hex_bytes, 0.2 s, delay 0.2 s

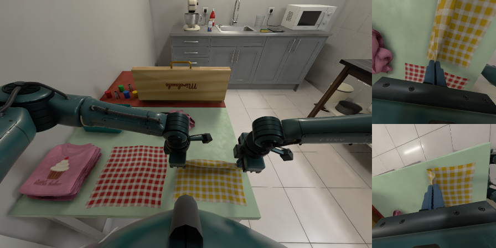R 194 451 278, 1 98 20, -7 20 -98, 2. L -19 452 293, 2 98 20, -7 20 -98, 2. Base. Head 0 43. Camera 1344, 0 68 73, 100 0 0

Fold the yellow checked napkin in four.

7FB9068458647EB801FFF7FD9048478497F9802FE8800800800800800
